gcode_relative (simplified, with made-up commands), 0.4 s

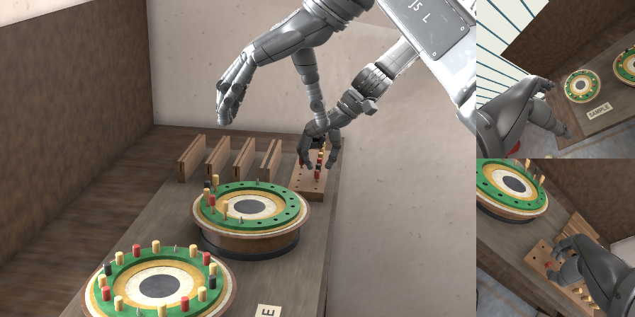R 363 -263 87, 3 0 -100, 99 13 3, 28, tips 15 25 124, 24 68 125, 6 68 125, -10 40 66, -21 39 60. L 413 318 395, 0 0 -100, -100 5 0, 96, tips 15 12 123, 21 -106 124, 4 -106 125, -13 -107 122, -28 -104 102. Base. Camera 347 998 620, 15 -91 -39, -99 -16 0

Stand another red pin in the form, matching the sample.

T1 G91 G1 X2.2 Y0.7 Z-0.3
